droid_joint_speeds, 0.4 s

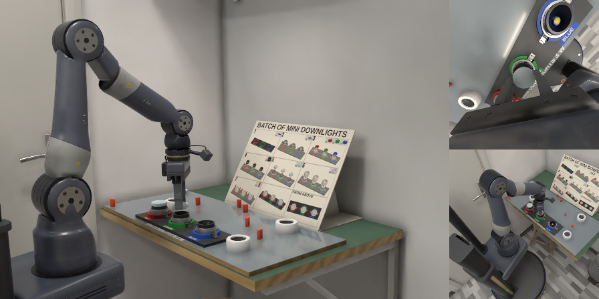R joints 14 15 109 0 56 42, 380 -81 83, 0 0 -100, -83 -55 0, 44. Torso joints 425. Base. Camera -649 -1051 453, 78 61 -16, 61 -79 -3

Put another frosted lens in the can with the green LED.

[-0.01, 0.01, -0.01, 0.00, 0.00, 0.01, 0.68, 0.000, 0.000, 0.000, 0.000]
